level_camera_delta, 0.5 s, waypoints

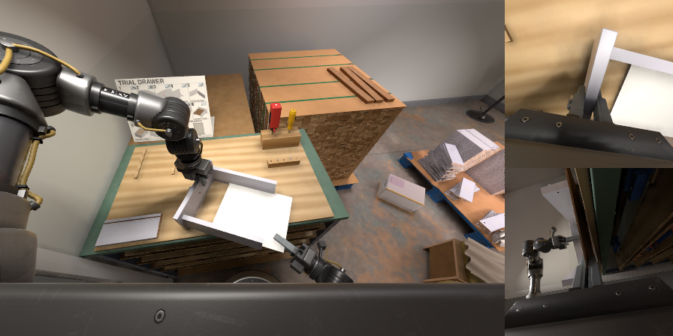R 86 608 165, -79 0 62, 0 100 0, 3. L -196 538 352, 0 100 0, 96 0 -28, 16. Base. Head 0 52. Camera 1514, 0 79 61, 100 0 0

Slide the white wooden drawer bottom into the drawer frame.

R430499521500500500497 L500500500500500500484 B500500500
